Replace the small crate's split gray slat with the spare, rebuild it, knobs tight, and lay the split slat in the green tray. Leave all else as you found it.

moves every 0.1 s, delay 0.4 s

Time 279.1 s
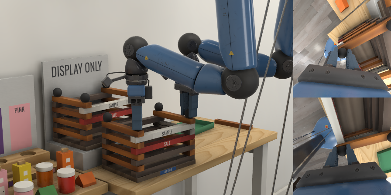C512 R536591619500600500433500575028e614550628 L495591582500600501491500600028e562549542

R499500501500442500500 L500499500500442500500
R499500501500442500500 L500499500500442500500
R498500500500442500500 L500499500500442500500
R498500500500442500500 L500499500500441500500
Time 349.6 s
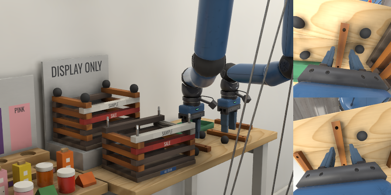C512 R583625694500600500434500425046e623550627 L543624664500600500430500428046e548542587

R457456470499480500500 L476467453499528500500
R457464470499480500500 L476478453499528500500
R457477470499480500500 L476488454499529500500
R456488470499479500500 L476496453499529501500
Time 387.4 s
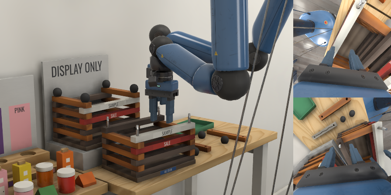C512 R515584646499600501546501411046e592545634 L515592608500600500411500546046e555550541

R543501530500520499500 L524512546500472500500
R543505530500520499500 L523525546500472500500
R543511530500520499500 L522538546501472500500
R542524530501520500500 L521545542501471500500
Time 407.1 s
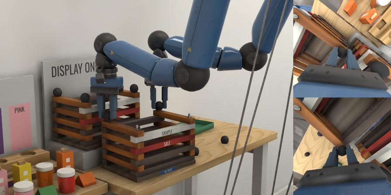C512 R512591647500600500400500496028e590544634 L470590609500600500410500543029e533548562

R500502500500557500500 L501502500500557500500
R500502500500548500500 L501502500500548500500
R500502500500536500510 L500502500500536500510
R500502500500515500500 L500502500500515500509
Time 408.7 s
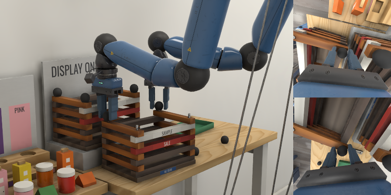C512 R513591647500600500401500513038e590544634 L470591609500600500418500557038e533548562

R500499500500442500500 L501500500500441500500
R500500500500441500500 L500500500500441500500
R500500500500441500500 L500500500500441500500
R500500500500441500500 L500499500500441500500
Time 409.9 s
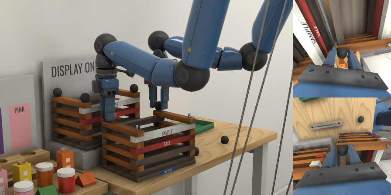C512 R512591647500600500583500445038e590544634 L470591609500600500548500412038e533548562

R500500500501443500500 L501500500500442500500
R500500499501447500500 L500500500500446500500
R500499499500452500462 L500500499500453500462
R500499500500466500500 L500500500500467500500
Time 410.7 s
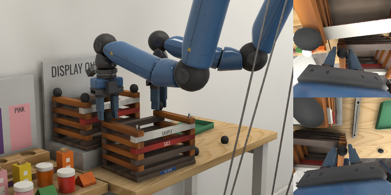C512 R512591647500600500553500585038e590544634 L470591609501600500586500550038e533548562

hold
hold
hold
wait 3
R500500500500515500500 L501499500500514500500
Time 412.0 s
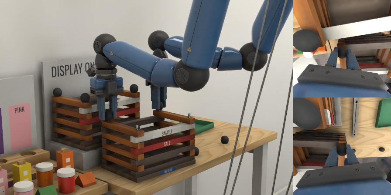C512 R512591647500600500557500582029e590544634 L470591609501600500588500547029e533548562

R500500500500558500500 L501499500501559500500
R500500500500558500500 L501499500501559500500
R500500500500559500500 L501499500500558500500
R500500500500559500500 L502499500500559500500
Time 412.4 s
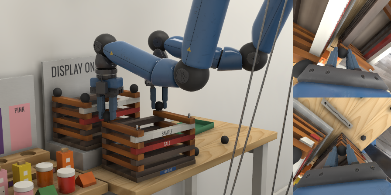C512 R512591647500600500600500501029e590544634 L470591609500600499589500455029e533548562

R500500500500559500500 L502499500500559500500
R500500500500559500500 L502499500500559500500
R500500500500559500500 L501499500500558500500
R500500500500559500500 L501499499500558499500
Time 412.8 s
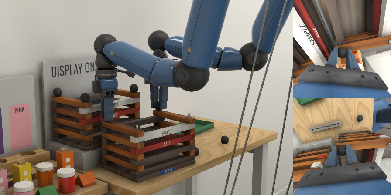C512 R513591647500600500564500423029e590544634 L470591609500600500521500402029e533548562

R500500500500558500500 L501499499500559499500
R500500500500558500500 L501499499500559500500
R500500500500558500500 L501499499500558500500
R500500501500559500500 L501499499500558500500
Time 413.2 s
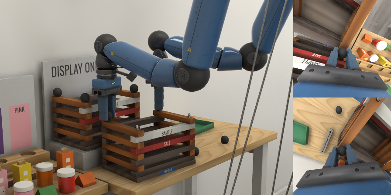C512 R513591647500600500480500402029e590544634 L470591609499600500438500422029e533548562

R500500501500559500500 L501499499500558500500
R500500501500558500500 L501499499500558500500
R500500501500558500500 L501499499500559500500
R500500501500559500500 L501499499500559500500
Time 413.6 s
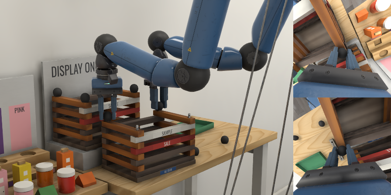C512 R513591646500600500412500453029e590544634 L470591609499600500400499499029e533548562

R500500501500559500500 L501499499500558500500
R500500500500559500500 L501499500500558500500
R500500500500557500500 L501499500500557500500
R500500500500548500500 L501499500500549500500
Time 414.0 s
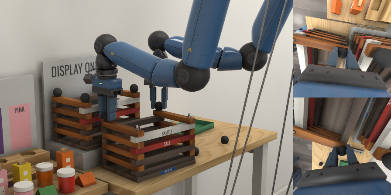C512 R512591646500600500408500539029e590544634 L470591609500600500437499577029e533548561

R500500500500536500510 L500499500500536500510
R500500500500515500509 L500499500500515500500
R501500500500493500500 L500499500500493500500
R501500500500473500500 L501499500500473500500
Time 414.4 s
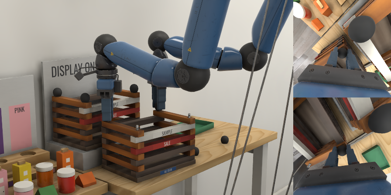C512 R512591647500600500470500595029e590544634 L470591609500600500517500599029e533548561

R500500500500459500500 L501500500500459500500
R500500500500449500500 L500500500500449500500
R500500500500444500500 L500500500500444500500
R500500500500442500500 L500499500500441500500
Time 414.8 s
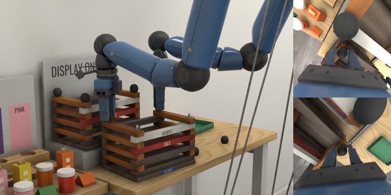C512 R512591647500600500485500599039e591544634 L470591609500600500533500595039e533548562

R500500500500441500500 L500499499500441500500
R500499500500441500500 L500500500500441499500
R500499500500441500500 L500500500500442499500
R500500500500441500500 L500500500500441500500
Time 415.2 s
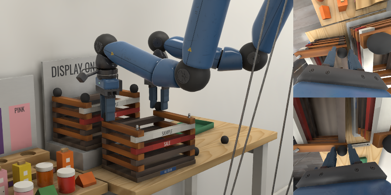C512 R512591647500600500416500555038e590544634 L470591609500600501451499587039e533548561

R501500500500441500500 L500500500500441500500
R501500500500441500500 L501500500500442500500
R500500500500442500500 L501499500500442500500
R500499500500442500500 L500499500500441500500
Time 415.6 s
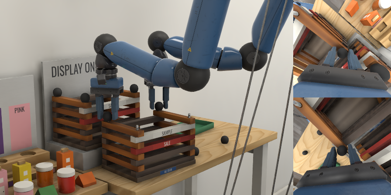C512 R512591647500600500405500468038e590544634 L470591609500600500401500516039e533548562

R500499500500441500500 L500500499500441500500
R500500500500441500500 L500500499500441500500
R500500500500441500500 L500500500500441500500
R500500500500441500500 L500499500500441500500
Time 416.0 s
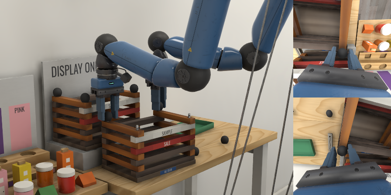C512 R512591647500600500465500406038e590544634 L471591609499600500426500433039e533548561

R500500500500442500500 L500499500500441500500
R500499500500442501500 L500500500500442500500
R500499500500441501500 L500500500500442500500
R501500500501441500500 L500500500500441500500
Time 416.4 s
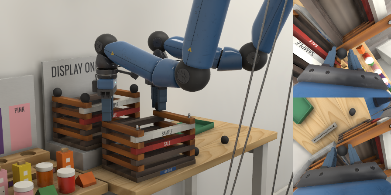C512 R512591647500600500542500409038e590544634 L470591609499600500495500400039e533548561

R500500499501441500500 L500500500500441500500
R500500499500441500500 L500500500500441500500
R500500500500442500500 L500499500500442500500
R500500500500446500500 L501499500500446500500
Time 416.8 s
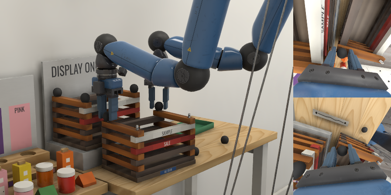C512 R512591647500600500599500486038e591544634 L470591609500600499581500442039e533548562

R500499500500453500462 L501499500500453501461
R500499500500467500500 L500500500500467501500
R501500500500480500500 L500500500500480500500
R501500500500491500500 L501500500500490500500
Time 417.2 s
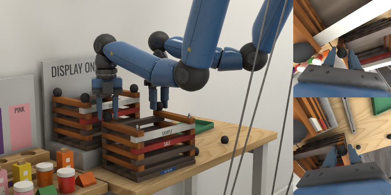C512 R512591647500600500573500568038e591544634 L470591609501600500597500526039e533548562

hold
hold
hold
hold
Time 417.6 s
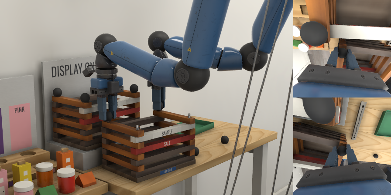C512 R512591647500600500537500593028e590544634 L470591609500600500576500565028e533548562

R500500500500514500500 L501500500500515499500
R500500500500531500500 L501500500500532499500
R500500500500545500500 L501500500500545500500
R500500500500553500500 L501500500500554500500
R500500500500557500500 L501500500500558499500
R500500500500558500500 L501500500500558499500
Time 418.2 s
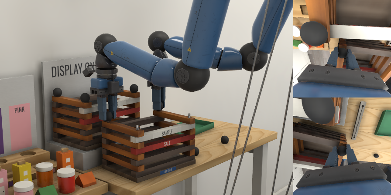C512 R512591647500600500545500590028e590544634 L470591609500600500581500559028e533548562

R500500500500558500500 L501500500500559499500
R500500500500559500500 L501500500500559499500
R500500500500559500500 L501500500500559499500
R500500500500558500500 L501500500500559499500
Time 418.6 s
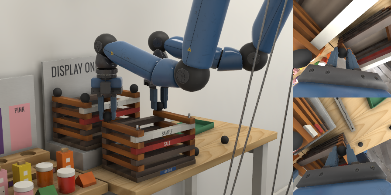C512 R512591647500600500594500534028e590544634 L470591609500600500599500486028e533548562

R500500500500558500500 L501500500500559499500
R500500500500559500500 L501500500500558500500
R500500500500559500500 L501500500499558500500
R500500500500558500500 L501500500499559500500
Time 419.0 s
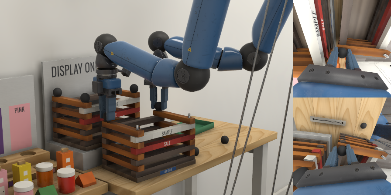C512 R513591647500600500586500448028e591544634 L470591609499600500552500415028e533548562

R499500500500558500500 L501500499499559500500
R499500500500558500500 L501500499499558500500
R500500500500559500500 L501500499499558500500
R500500500500559500500 L501500500499558500500
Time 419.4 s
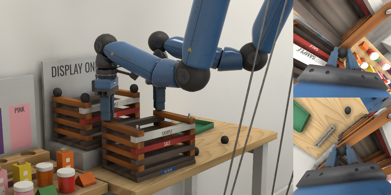C512 R513591647500600500514500401028e591544634 L470591609499600500467500406028e533548562

R500500501500559500500 L501500499500559500500
R500500501500558500500 L501500499500559500500
R500500501500558500500 L501500499500558500500
R500500501500558500500 L501500499500558500500
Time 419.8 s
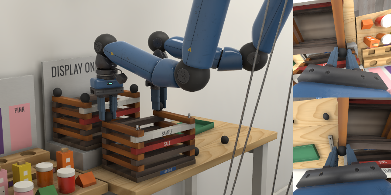C512 R513591647500600500432500427028e590544634 L470591609500600501406500467028e533548562

R500500501500559500500 L501500500500558500500
R500500501500559500500 L501500500500558501500
R500500500500559500500 L501500500500559500500
R500500500500557500500 L501500500500557500500
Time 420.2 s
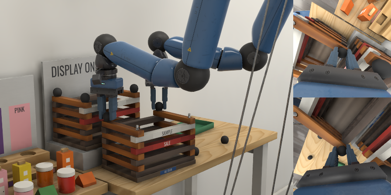C512 R512591646500600500400500495028e590544634 L470591609500600501410500543028e533548562

R500500500500548500500 L501500500500548500500
R500500500500536500510 L501500500500536500510
R501500500500515500500 L501500500500515500500
R501500500500493500500 L501500500500493500500
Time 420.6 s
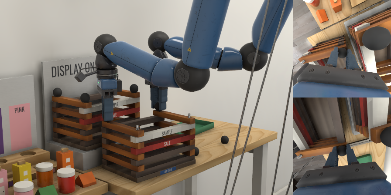C512 R512591647500600500443500582028e590544634 L470591609500600500487500599028e533548562

R501500500500473500500 L500500500500473500500
R500500500500458500500 L500500500500459500500
R500500500500449500500 L500500500500449500500
R500500500500444500500 L500499500500443500500
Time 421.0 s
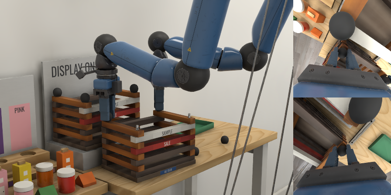C512 R512591647500600500491500600028e591544634 L470591609500600500538500593032e533548562

R500500500500442500500 L500499500500442500500
R500499500500441500500 L500500500500442500500
R500499500500441500500 L500500500500441500500
R500500500500441500500 L500500500500441500500
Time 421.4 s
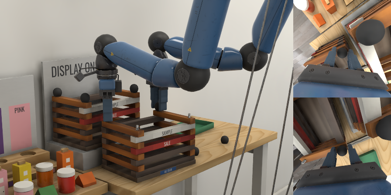C512 R512591647500600500438500579038e590544634 L471591609500600500482500598038e533548562

R501500500500441500500 L500500500500441500500
R500500500500441500500 L500500500500441500500
R500500500500442500500 L500499499500441500500
R500499500500442500500 L500499499500441500500
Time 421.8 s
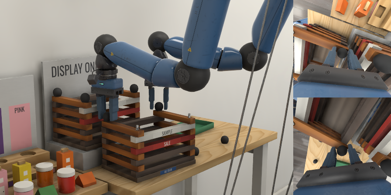C512 R512591647500600500400500502038e590544634 L470591609500600500412500548038e533548561

R500499500500441500500 L501500500500441500500
R500500500500441500500 L501500500500442500500
R501500500500441500500 L500500500500442500500
R501500500500441500500 L500500500500441500500
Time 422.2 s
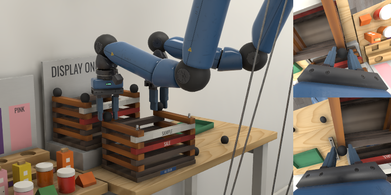C512 R512591647500600500436500423038e590544634 L470591609500600500408500461038e533548561

R500500500500442500500 L500499500500441500500
R500500500500442500500 L500499500500441500500
R500499500500441501500 L500500500500442500500
R500499500500441501500 L500500500500442500500
